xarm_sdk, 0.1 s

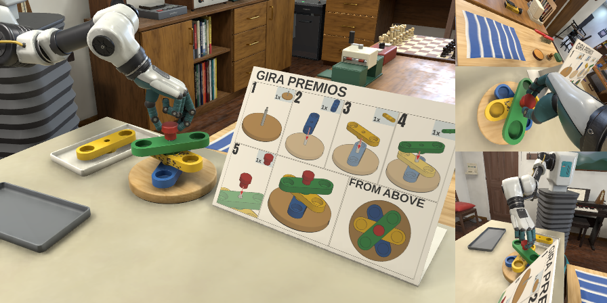R 615 -396 142, -1 -1 -100, 94 33 -1, 29, tips 16 25 124, 24 69 125, 6 69 125, -10 41 58, -21 40 52. Base. Camera 885 -1313 544, -14 89 -44, 99 15 0
arm.set_servo_cartesian([615.2, -395.8, 141.6, -179.5, 0.3, 109.3])
arm.set_gripper_position(259)
arm.move_thumb(16.2, 24.6, 124.2)
arm.move_index(23.6, 68.6, 125.2)
arm.move_middle(6.3, 68.9, 124.7)
arm.move_ring(-9.6, 40.6, 57.7)
arm.move_little(-21.5, 40.4, 52.3)
base.move(0.0, 0.0, 0.0)

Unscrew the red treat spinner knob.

arm.set_servo_cartesian([616.1, -395.7, 140.9, -179.9, -0.1, 127.1])
arm.set_gripper_position(128)
arm.move_thumb(15.8, 43.5, 119.1)
arm.move_index(22.4, 60.4, 123.2)
arm.move_middle(5.8, 61.3, 122.1)
arm.move_ring(-9.7, 41.4, 56.0)
arm.move_little(-21.3, 40.8, 51.9)
base.move(0.1, -0.1, 0.0)
